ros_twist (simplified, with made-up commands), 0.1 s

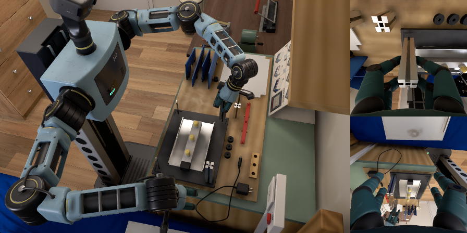R 442 -347 1006, -3 32 -95, -100 -9 0, 100, tips 18 -58 131, 19 58 131, -19 58 131, -19 -58 131. L 500 90 933, -34 1 -94, -1 -100 -1, 18, tips 18 17 129, 19 -18 130, -19 -5 129, -19 5 130. Base. Camera 588 -615 1793, -23 56 -79, 96 27 -9

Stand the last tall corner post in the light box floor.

right_twist: {linear: {x: 0.000, y: 0.000, z: 0.000}, angular: {x: 0.00, y: 0.00, z: 0.00}}
right_gripper: {position: 0.099}
right_thumb: {thumb_x: 0.000, thumb_y: 0.000, thumb_z: 0.000}
right_index: {index_x: 0.000, index_y: 0.000, index_z: 0.000}
right_middle: {middle_x: 0.000, middle_y: 0.000, middle_z: 0.000}
right_ring: {ring_x: 0.000, ring_y: 0.000, ring_z: 0.000}
left_twist: {linear: {x: 0.002, y: -0.002, z: -0.041}, angular: {x: 0.00, y: 0.00, z: 0.00}}
left_gripper: {position: 0.003}
left_thumb: {thumb_x: 0.000, thumb_y: 0.000, thumb_z: 0.000}
left_index: {index_x: 0.000, index_y: 0.000, index_z: 0.000}
left_middle: {middle_x: 0.000, middle_y: 0.000, middle_z: 0.000}
left_ring: {ring_x: 0.000, ring_y: 0.000, ring_z: 0.000}
cmd_vel: {linear: {x: 0.000, y: 0.000}, angular: {z: 0.00}}
